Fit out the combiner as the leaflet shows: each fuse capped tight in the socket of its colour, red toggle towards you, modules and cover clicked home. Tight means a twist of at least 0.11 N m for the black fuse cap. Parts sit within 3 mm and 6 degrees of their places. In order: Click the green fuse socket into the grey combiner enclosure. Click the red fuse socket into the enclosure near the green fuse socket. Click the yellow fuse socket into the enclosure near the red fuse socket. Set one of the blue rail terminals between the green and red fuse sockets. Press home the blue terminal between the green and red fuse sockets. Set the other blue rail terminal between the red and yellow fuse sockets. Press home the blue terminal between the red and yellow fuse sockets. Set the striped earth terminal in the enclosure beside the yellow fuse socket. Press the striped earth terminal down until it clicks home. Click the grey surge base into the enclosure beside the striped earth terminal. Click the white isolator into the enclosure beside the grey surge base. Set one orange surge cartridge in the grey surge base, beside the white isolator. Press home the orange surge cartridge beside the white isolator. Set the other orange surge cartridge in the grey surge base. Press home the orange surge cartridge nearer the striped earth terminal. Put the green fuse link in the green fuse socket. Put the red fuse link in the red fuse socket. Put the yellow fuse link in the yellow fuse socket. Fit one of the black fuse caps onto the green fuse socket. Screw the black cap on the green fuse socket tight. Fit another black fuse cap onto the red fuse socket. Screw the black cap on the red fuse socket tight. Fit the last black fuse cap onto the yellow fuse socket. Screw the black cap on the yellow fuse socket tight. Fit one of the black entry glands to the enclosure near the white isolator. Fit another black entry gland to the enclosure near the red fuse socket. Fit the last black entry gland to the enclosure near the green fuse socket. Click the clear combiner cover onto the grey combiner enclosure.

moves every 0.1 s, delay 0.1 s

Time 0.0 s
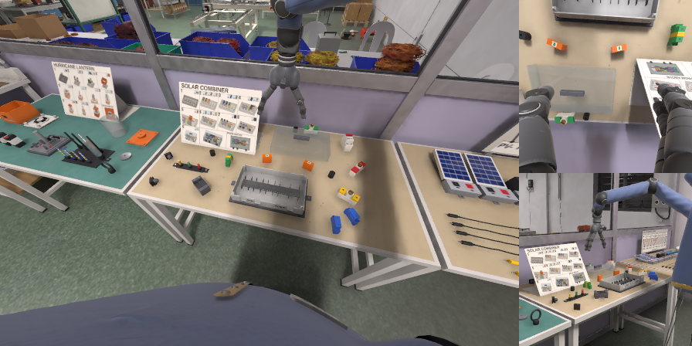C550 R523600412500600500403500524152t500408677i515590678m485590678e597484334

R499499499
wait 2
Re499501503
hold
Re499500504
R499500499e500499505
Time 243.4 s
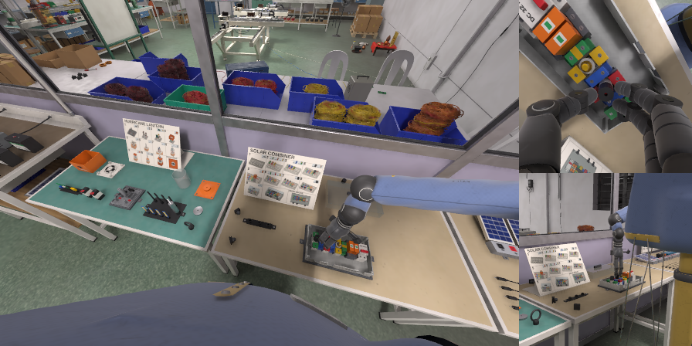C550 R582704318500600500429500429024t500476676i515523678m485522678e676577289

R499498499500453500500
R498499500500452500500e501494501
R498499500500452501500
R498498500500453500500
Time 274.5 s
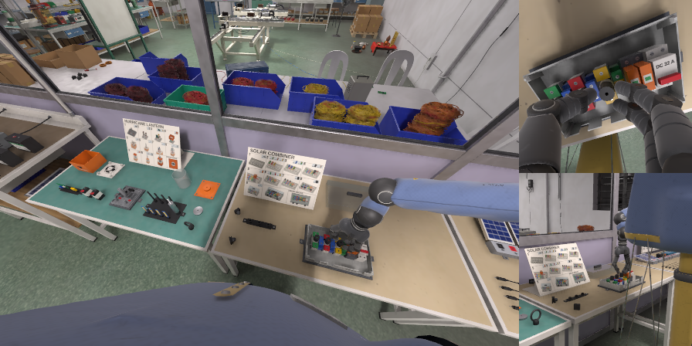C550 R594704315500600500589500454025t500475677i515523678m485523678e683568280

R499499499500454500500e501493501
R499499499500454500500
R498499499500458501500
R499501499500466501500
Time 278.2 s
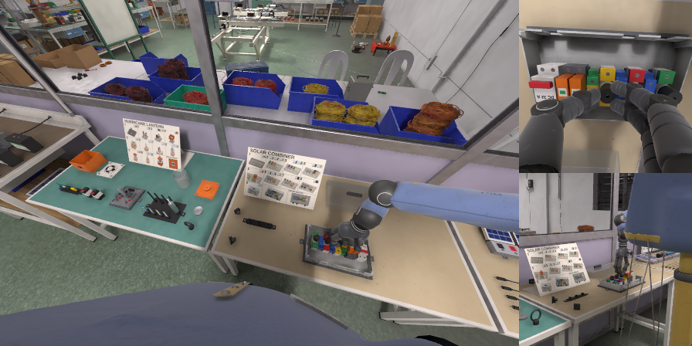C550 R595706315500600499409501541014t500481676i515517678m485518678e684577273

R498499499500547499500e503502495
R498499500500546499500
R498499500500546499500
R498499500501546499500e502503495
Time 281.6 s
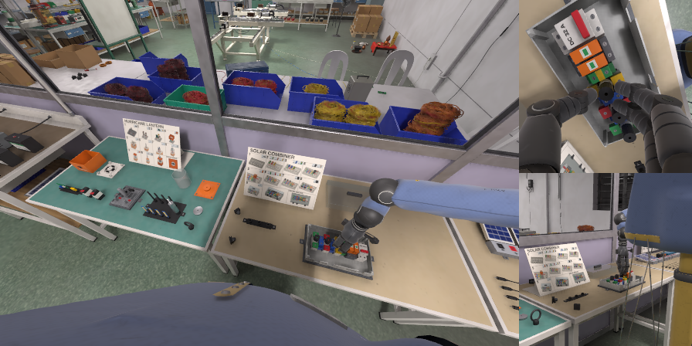C550 R594704315500600499446499416025t500476676i515523678m485523678e684574275

R498499500500452500500
R498498500500453500500
R498498499500453500500e501496500
R498499499500453501500
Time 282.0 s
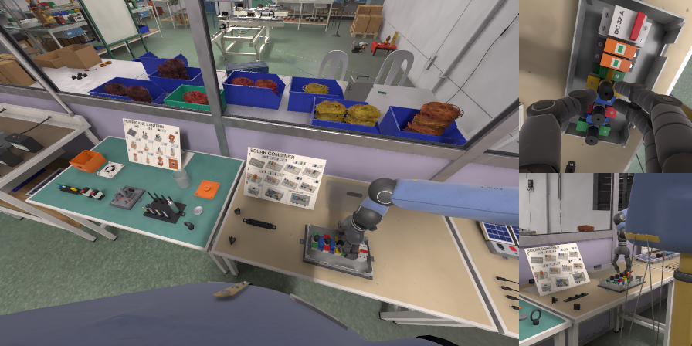C550 R594704315501600499516499401025t500476676i515523678m485523678e683572277

R498499500500452501500e501496499
R499500499500456500500
R499501499500464500500
R498502499500475500500t500505500i500496500m500495500e502498499
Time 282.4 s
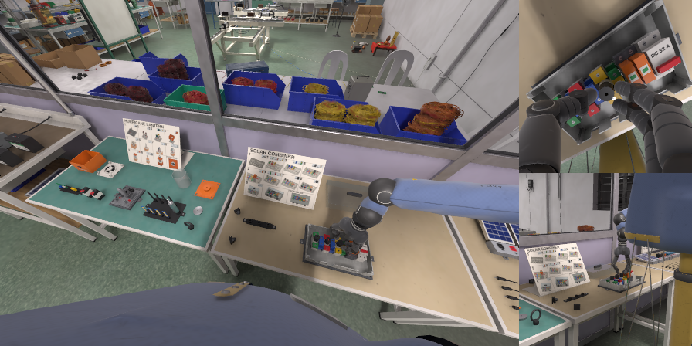C550 R594704315500600499573499431025t500476676i515523678m485523678e683571278

R498502499500488500500
R499501500i500496500
R499500499500500500500t500499500i500495500m500495500
Rm500500501
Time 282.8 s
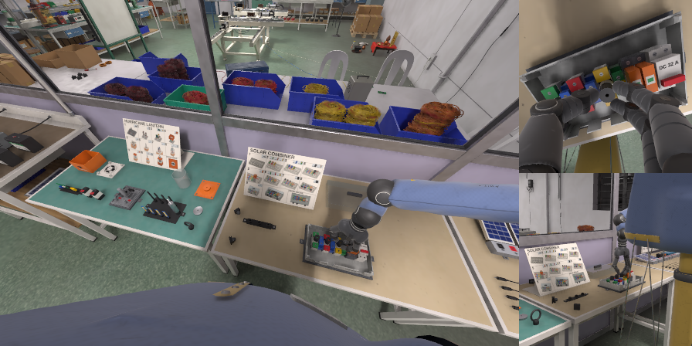C550 R594705315500600499580499440017t500479677i515519678m485518678e683570279

Rt500507498i500496499m500496499
Rt500517494i500491496m500490496
R499500500500504500500t500522491i500487494m500486494
R499500500500514500500t500517493i500489495m500489495
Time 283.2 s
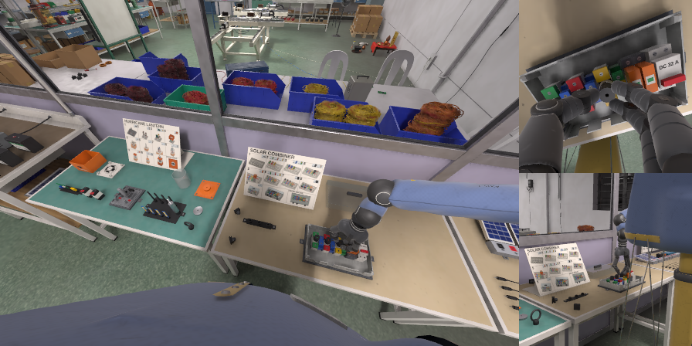C550 R594706315500600499578499438014t500481676i515517678m485517678e683571279

R500500499500526500500t500518492i500487495m500487494
R500500499500537499500t500520491i500485494m500485494e502504495
R500499499500545499500t500521491m500484494
R499499500500547499500e502504495
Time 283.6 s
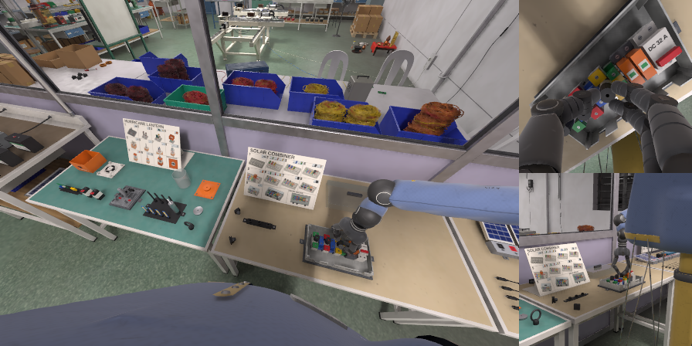C550 R594706315500600499536499407013t500481676i515517677m485516677e683572278

R500499499500547499500
R499499499500547499500i500484494e503504494
R499500499500547500500
R499499498500547500500e503502493
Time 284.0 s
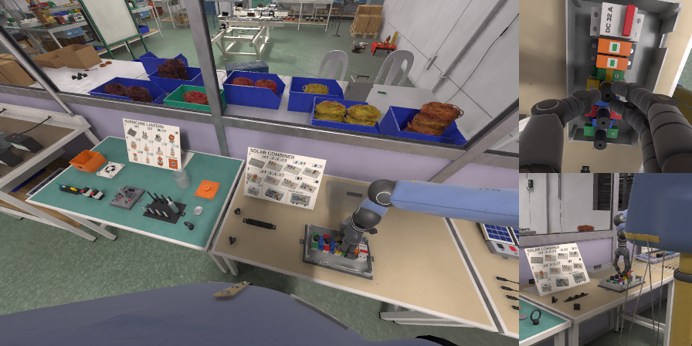C550 R595706315500600499465499406013t500482676i515517677m485516677e684574276

R499499498500547499500
R499499499500547499500
R499499499500548499500
R499499498500544500500e501503494
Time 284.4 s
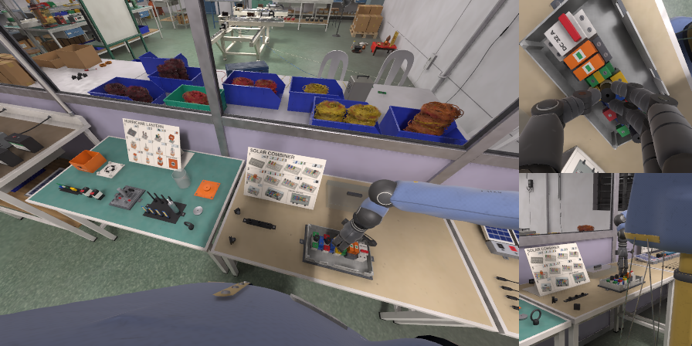C550 R595706315500600499412500453013t500482676i515517677m485516677e684576274

R499499498500535500500
R499499499500528500500
R498499499500524500500
R498499499500522500500
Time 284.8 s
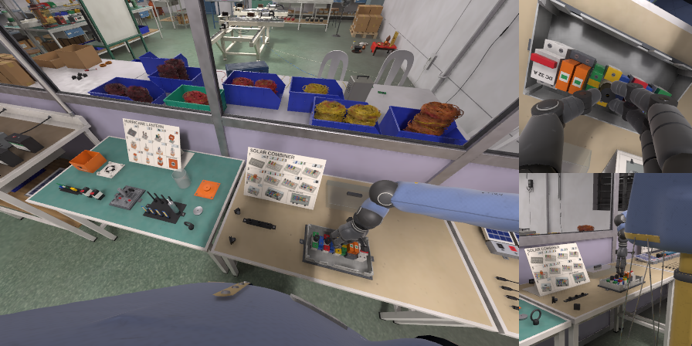C550 R595706315500600499400500498013t500482676i515517677m485516678e684577273

R498499499500521500500e501500497
R498499499500521499500
R498499499500521499500
R499499499500521500500
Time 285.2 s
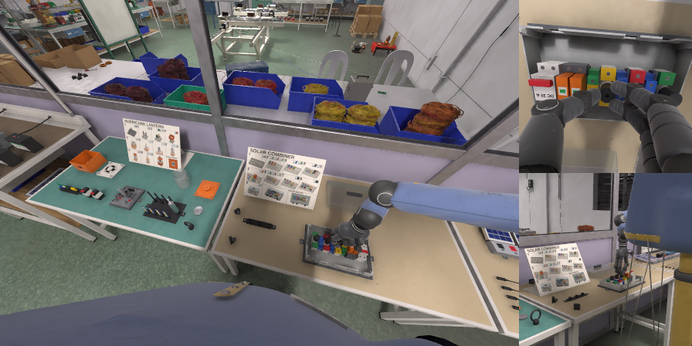C550 R595706315501600499405501530013t500482676i515516677m485517678e684578273

R499499500500521500500
R499500500500521500500
R498500500500521500500e502501496
R499499500500499500500
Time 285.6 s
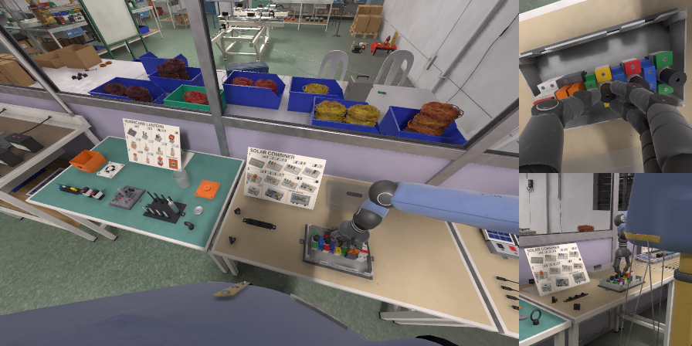C550 R595706315500600499419500559013t500482676i515516677m485517678e685579272

hold
hold
hold
hold
R499501500500508500500
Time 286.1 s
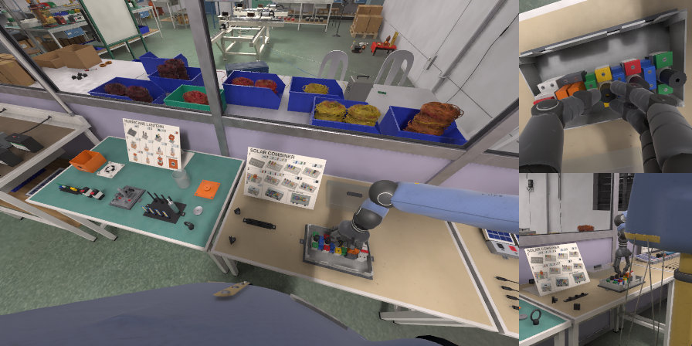C550 R595706315500600499414501551013t500482676i515516677m485517678e685578272

R498502500501516500500
R498501500501517499500
R499501500500516499500
R499501500500515500500
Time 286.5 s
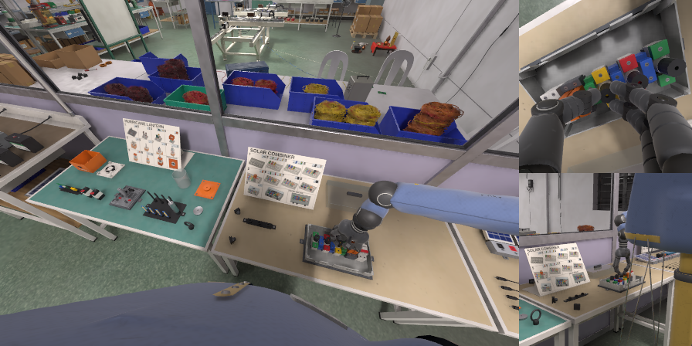C550 R595706315500600500429501570012t500482676i515516677m485517678e684580272

R499501500500513500500i500487495m500483493
hold
R499501500500503500500
hold
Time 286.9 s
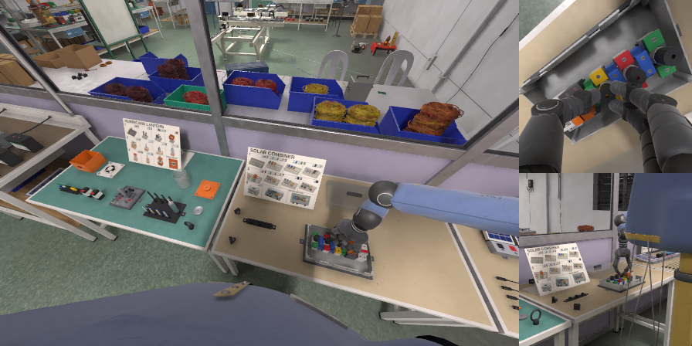C550 R595706315500600499437500578012t500481676i515516677m485516677e685580271

hold
R499499499500500500500t500511496i500493498m500492497
R499498499500499500500t500499500i500499500m500499500
R499498499t500498500i500501500m500501500
Rt500498500i500503500m500502500
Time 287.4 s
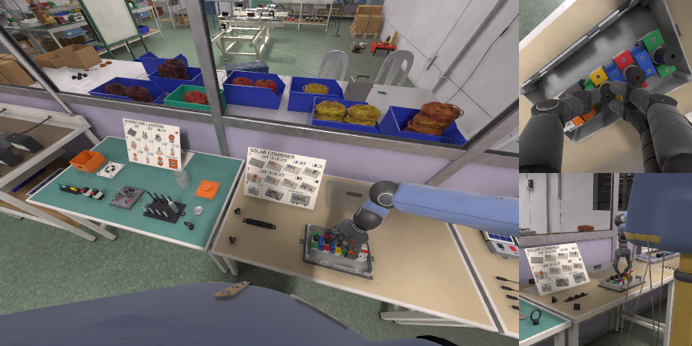C550 R595706314500600499437500577015t500480676i515517678m485518678e685580271

Rt500498500m500502500
hold
R499498499i500501499m500501499
R499492499m500501499
R497485499t500498499i500504499m500504499
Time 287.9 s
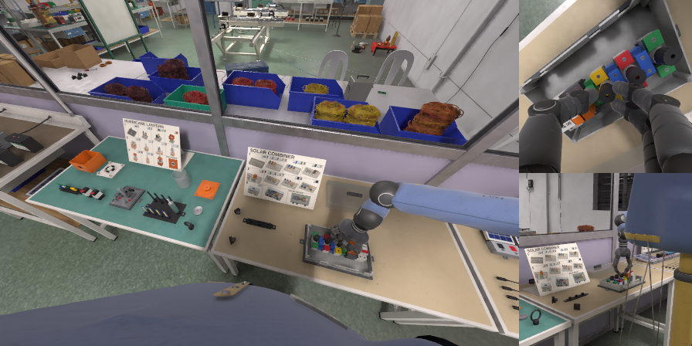C550 R595705314500600499437500578020t500477676i515520677m485520677e685579271

R488478500500496499500t500489500i500513501m500513500e499490509
R476476502500490499500t500486500i500515501m500515501e492491523
R462486504500480500500i500512501e482490541
R454498504500471500500e473492553
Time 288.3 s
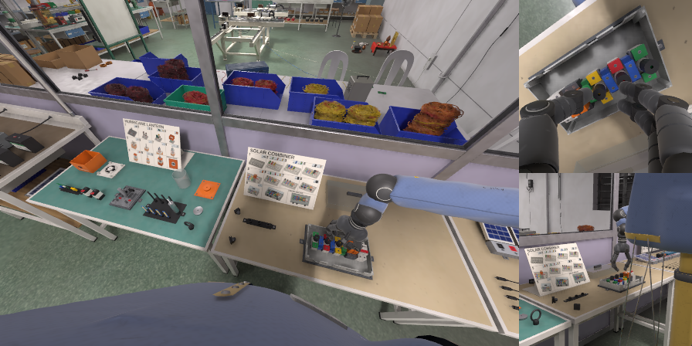C550 R585697315500600500425500566046t500465676i515533678m485534678e680576282

R454502504500466499500e470500552
R457502503500465500500t500499500e470507542
R460503501500465500500e473508536
R463502501500465500500
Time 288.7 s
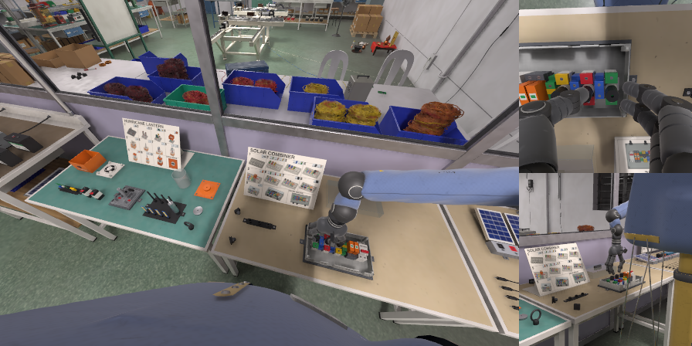C550 R567699316501600500402501519050t500463676i515535678m485535678e666577303

R464502502499465500500e470498536
R466502502499465500500e467488538
R467502503500465500500e470490533
R468502502500465501500
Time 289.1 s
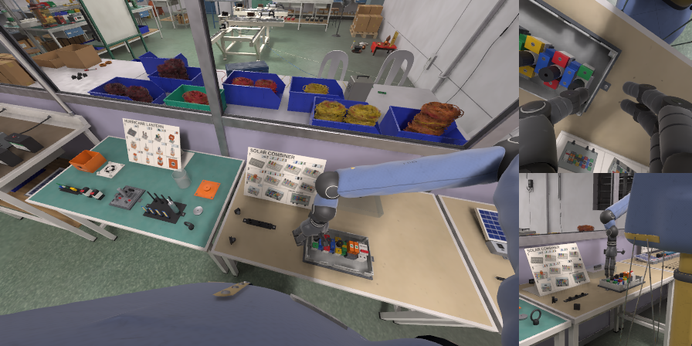C550 R552700317501600500406501465050t500463676i515535678m485536678e651575321

R469502502500465501500
R470502501500465500500
R470502501500465500500e471500522
R470502502500465500500e470501520
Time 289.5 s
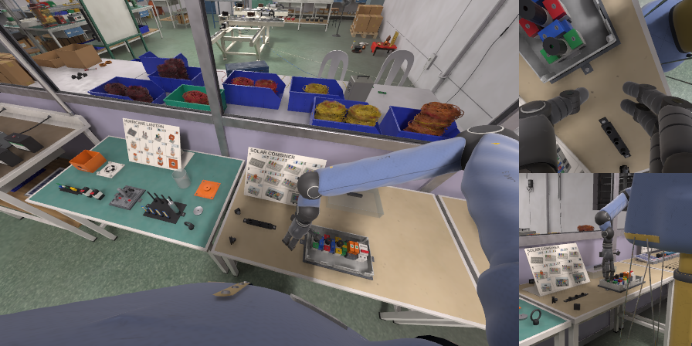C550 R539702318501600500438500421050t500463676i515535678m485536678e637576332

R470501503500465500500e473501518
R470501502500465500500e473501517
R470501502500465500500e472501516
R470502502500465500500e471502515
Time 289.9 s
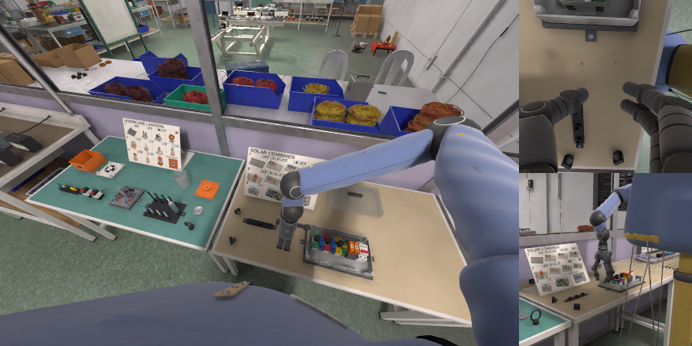C550 R526703319501600500488500401050t500463676i515535678m485536678e623576340

R470502502500465501500e472501513
R470502501500465501500e472498513
R470502502500465500500e470499513
R469502502500465500500e469500512
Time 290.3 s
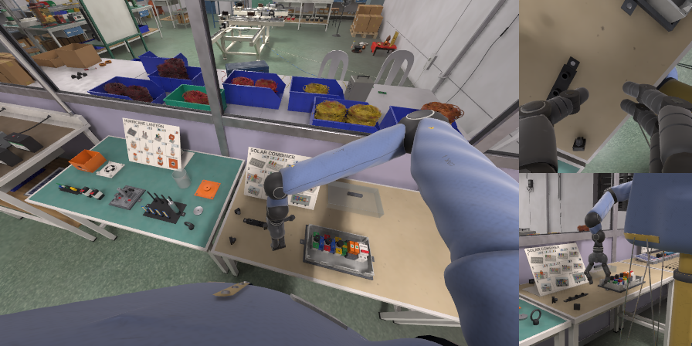C550 R513704320501600500541500409050t500463676i515535678m485536678e608576347

R468502502500465500500e469498512
R467502502500465500500
R466502501500465500500
R466502502500465501500
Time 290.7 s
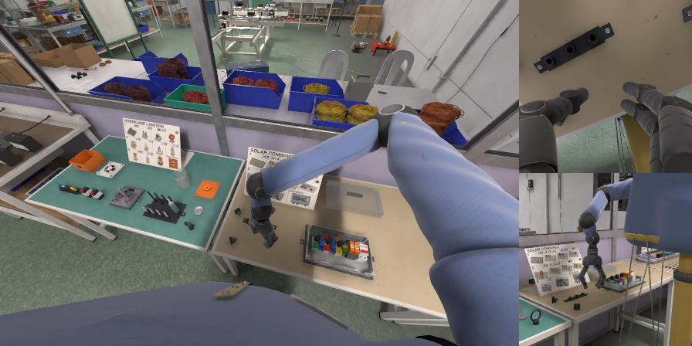C550 R499705321501600500582499443050t500463676i515535678m485536678e591575352

R465503502500465501500
R463503502500465500500e464503506
R459503503500465500500e463505505
R457503503500466500500
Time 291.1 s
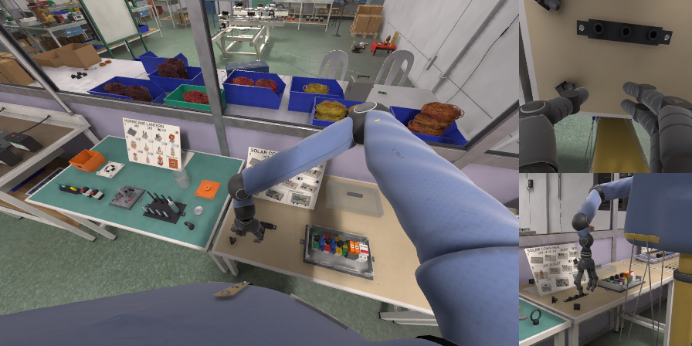C550 R483707323500600500600500494050t500463676i515535678m485536678e575576355

R459503503500470500500
R463502502500476500500
R473501501500484501500
R483501501501491501500
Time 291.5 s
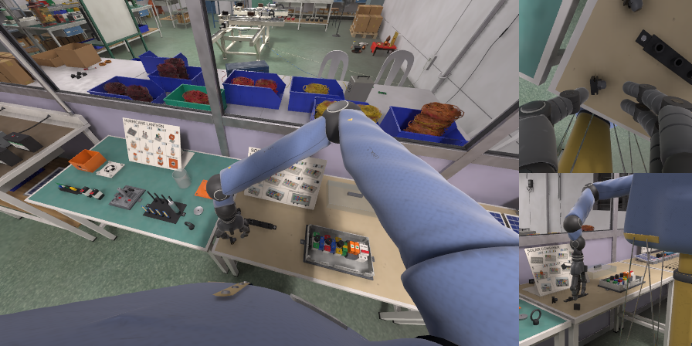C550 R468708324501600500595499530050t500463676i515535678m485536678e559575356

R493500500501496501500
hold
hold
hold
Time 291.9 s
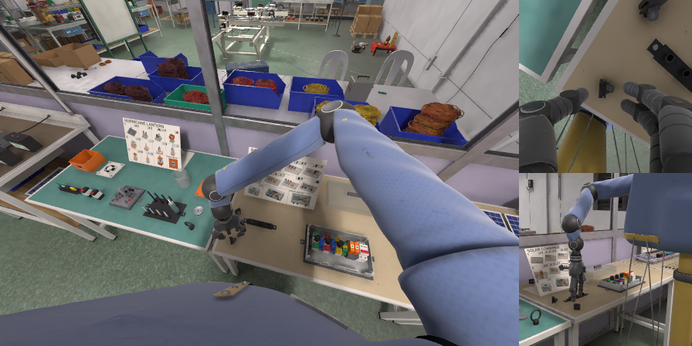C550 R466709324500600500594500534050t500463676i515535678m485536678e557575356

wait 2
R500500500
hold
R500500499
hold
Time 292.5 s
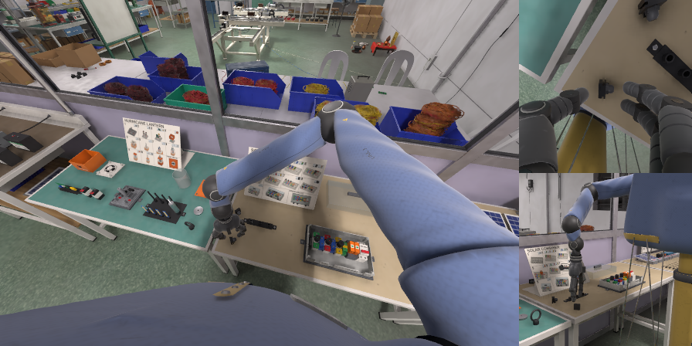C550 R466709324500600500594500534050t500463676i515535678m485536678e557575356

hold
hold
R500505497
R501512495t500504500i500496500m500496500
R502519495m500495500
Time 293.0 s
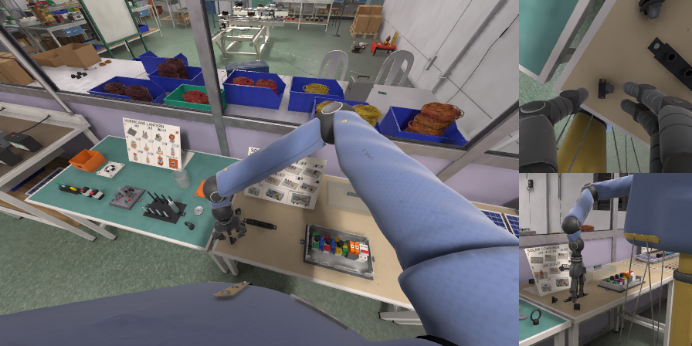C550 R466712323500600500594500534049t500463676i515535678m485535678e557578356

R501523496t500504500i500496500m500495500
R500522497t500501500i500499500m500499500
R500515499500500500500t500505499i500496499m500496499e503520495
R500507499t500501500i500499500m500498500e506516496
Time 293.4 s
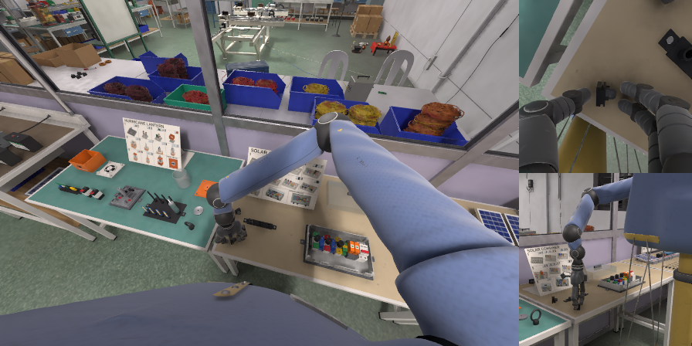C550 R467721322500600500594500534041t500467676i515531678m485531678e557585354

Rt500506499i500496499m500495499e504507498
Rt500501500i500500501m500499500
Rt500502501i500498501m500497501
Rt500509501i500490501m500490501
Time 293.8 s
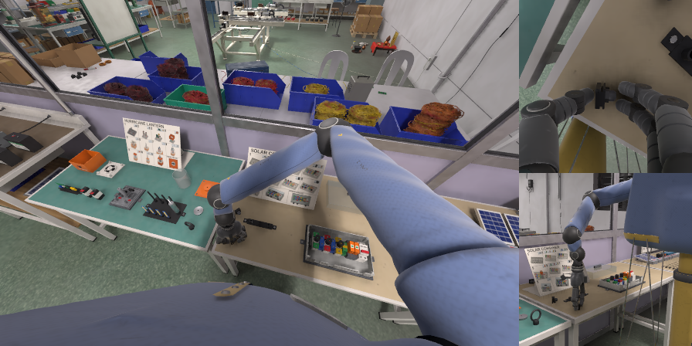C550 R467722322500600500594500534035t500471676i515529678m485528678e558587354

Rt500510500i500488500
Rt500502499i500498499m500498499
Rt500504498i500497498m500496498
Rt500509497i500494498m500493497
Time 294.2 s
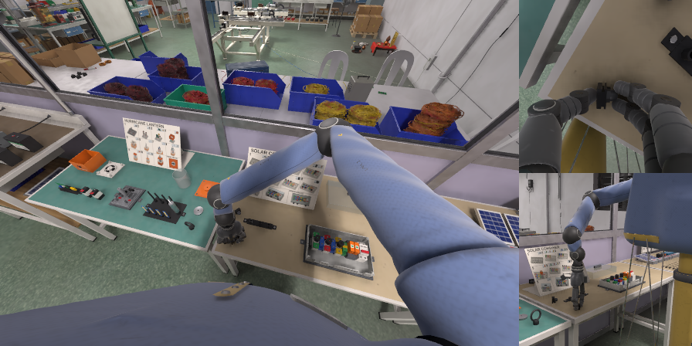C550 R467722322500600500594500534024t500476676i515523678m485521678e558587354

Rt500511497i500492498m500491498
Rt500510497m500492498
Rt500510497i500492498m500491498
Rm500491497
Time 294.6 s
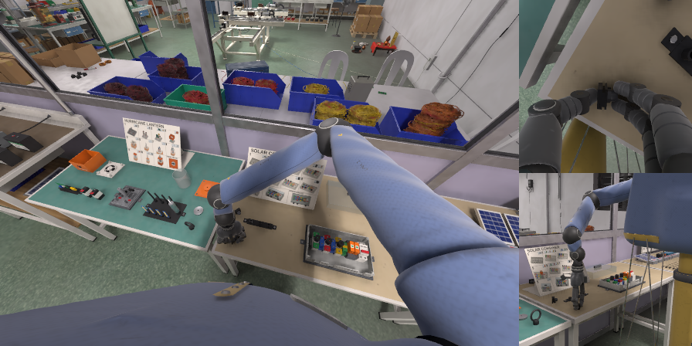C550 R467722322500600500594500534020t500479676i515521678m485520678e558587354

hold
hold
R499492499
R500483499
R506471497
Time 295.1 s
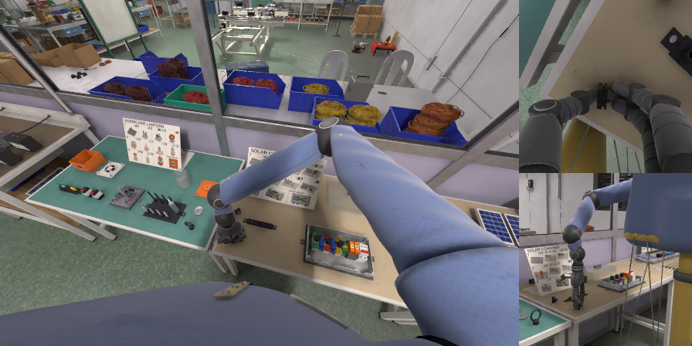C550 R467719322500600500594500534020t500478676i515521678m485520678e559585354

R516463494500501499500
R533469490500507499500
R549481486500514499500
R558491484499519499500
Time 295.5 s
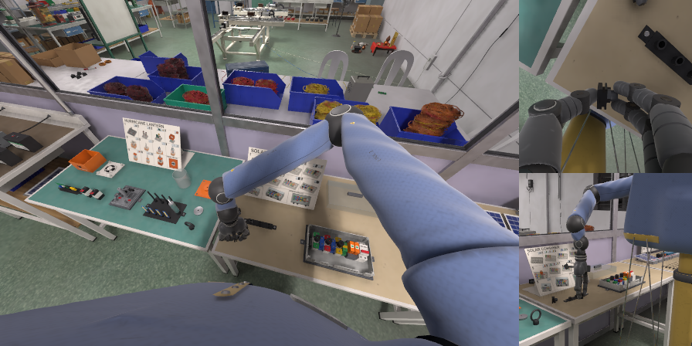C550 R478706319500600501596499527020t500478676i515521678m485520678e572577355

R560497484499522499500
R559500484500525499500
R559500484500527499500e562502484
R558499484500528499500e562500481
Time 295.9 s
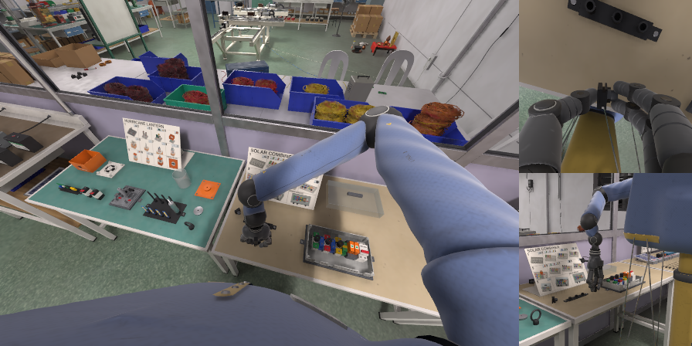C550 R504705312501600500600499491020t500478676i515521678m485520678e598578350

R558499484499529499500e563499476
R558499484499531499500e565499471
R558499485500532499500e567496467
R557499484499532498500
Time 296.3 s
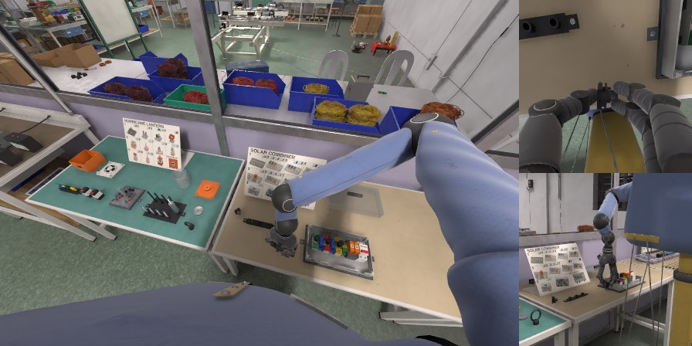C550 R530705306501600499585499447020t500478676i515521678m485520678e626577338

R556499485499531499500
R553499486499529499500e561487457
R551499486499528499500e554482457
R549498487499526499500e555485450
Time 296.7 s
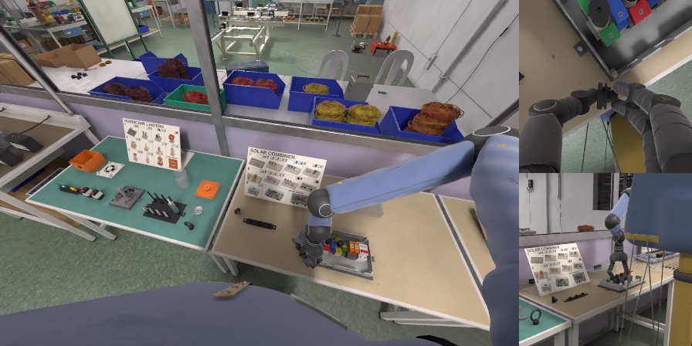C550 R555705300501600498552498415020t500478676i515521678m485520678e652572320

R549498487500525499500e556491441
R549499486500524499500e552492437
R548499486499522499500e549491434
R547499487499521500500e545488431
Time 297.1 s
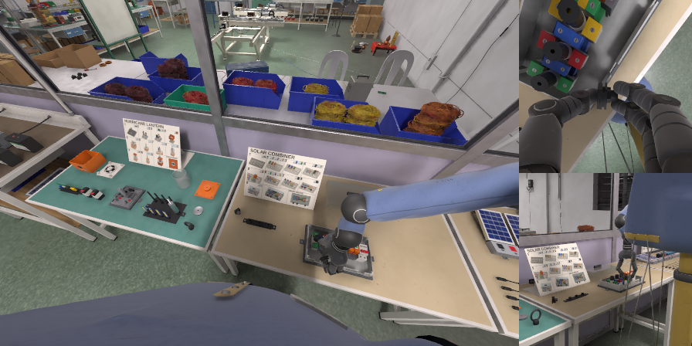C550 R577705295500600497516497401020t500478676i515521678m485520678e675568294

R548499487500520499500e542487428
R548499487500518499500e537489426
R547500488500515500500e530490426
R545503488500512500500e524493430
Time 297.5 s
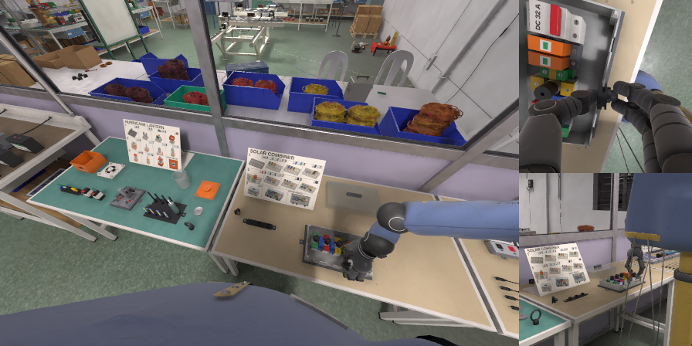C550 R599706290499600496487496401020t500478676i515521678m485520678e690564263

R537504490500508499500e517497443
R523507494e509508461
R510507497500501499500e504510478
R503503499
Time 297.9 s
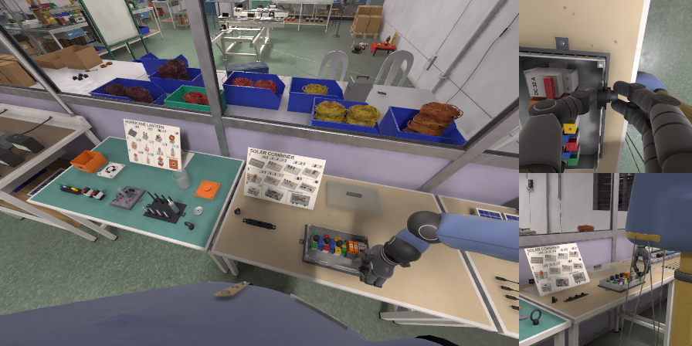C550 R613709287499600496477496403020t500478676i515521678m485520678e694565246

hold
hold
hold
hold
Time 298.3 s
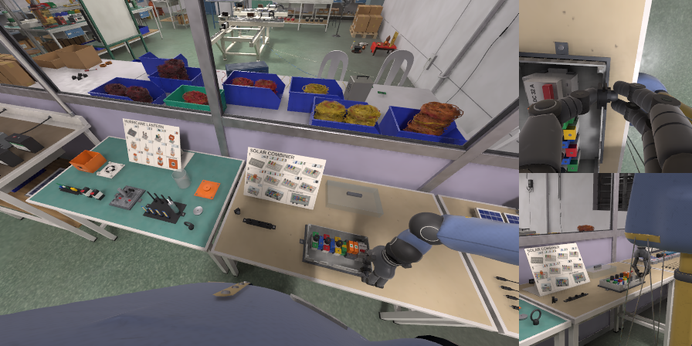C550 R613709286499600496477496403020t500478676i515521678m485520678e695565245

hold
R498499500
hold
R498498499
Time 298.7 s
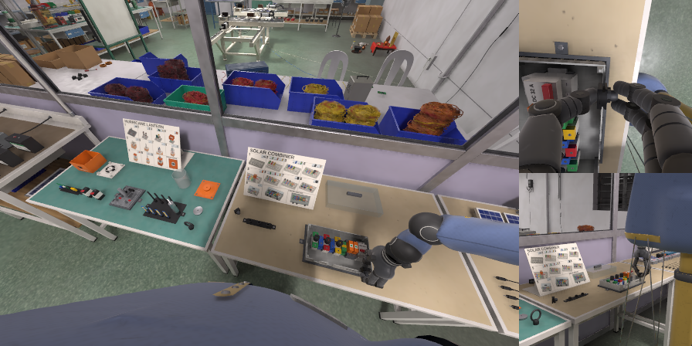C550 R613709286499600496477496403020t500478676i515521678m485520678e695565246

R498498499
hold
hold
R497500500
R496501501e501507495
